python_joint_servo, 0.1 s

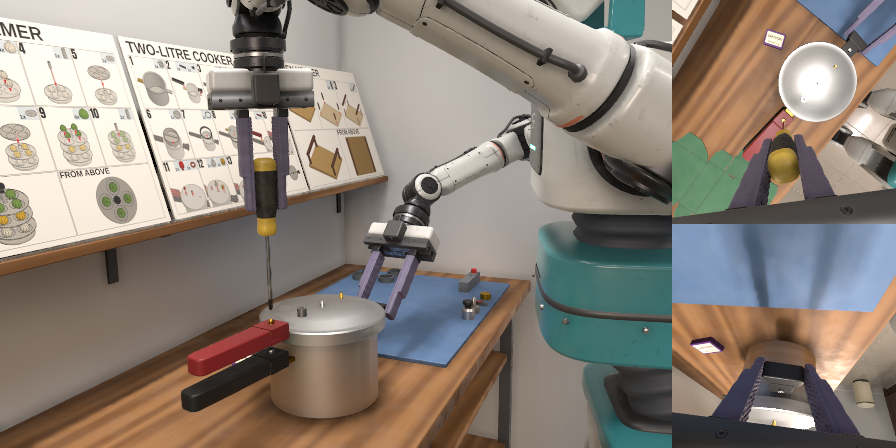R joints 79 80 -102 124 105 -34 -43, 392 -177 100, 24 66 -71, -94 34 0, 53. L joints 121 18 -103 78 -60 94 0, 483 77 319, 0 0 -100, -84 -54 0, 29. Torso joints 373. Base. Camera 194 789 412, 26 -95 -16, -97 -26 -3
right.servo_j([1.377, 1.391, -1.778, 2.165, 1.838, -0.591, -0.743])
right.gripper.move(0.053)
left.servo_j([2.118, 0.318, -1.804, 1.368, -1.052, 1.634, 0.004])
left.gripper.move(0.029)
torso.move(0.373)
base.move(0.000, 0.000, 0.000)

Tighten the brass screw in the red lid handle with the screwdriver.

right.servo_j([1.377, 1.391, -1.778, 2.165, 1.839, -0.592, -0.744])
right.gripper.move(0.043)
left.servo_j([2.158, 0.311, -1.861, 1.375, -1.010, 1.598, 0.480])
left.gripper.move(0.000)
